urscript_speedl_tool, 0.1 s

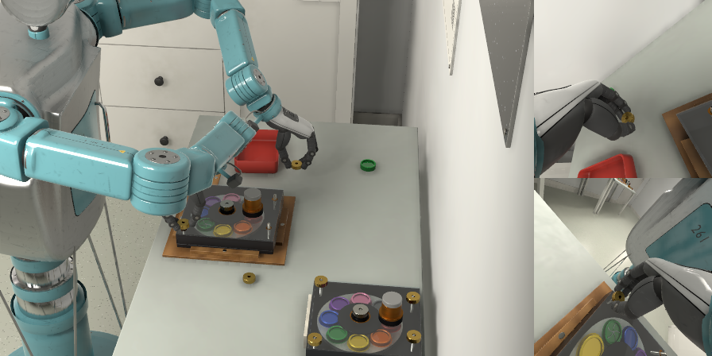R -176 1087 1423, 0 100 1, -100 0 -5, 16, tips 14 31 124, 24 61 125, 6 63 125. L 55 1090 1639, 0 100 1, -99 0 -14, 16, tips 15 -31 124, 23 -64 125, 6 -61 125. Base. Camera 1150, 0 57 82, 100 1 0

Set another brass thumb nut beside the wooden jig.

speedl(in_tool([0.000, -0.004, -0.002, 0.02, 0.02, -1.50]), a=5) # right
rq_move(253) # right
set_thumb([0.008, 0.019, 0.003]) # right
set_index([0.000, 0.000, 0.000]) # right
set_middle([0.000, -0.010, -0.001]) # right
speedl(in_tool([-0.026, -0.010, 0.052, -0.01, 0.02, 0.67]), a=5) # left
rq_move(252) # left
set_thumb([0.000, 0.000, 0.000]) # left
set_index([-0.001, 0.011, -0.002]) # left
set_middle([0.000, 0.000, 0.000]) # left
set_base([0.000, 0.000, 0.00])
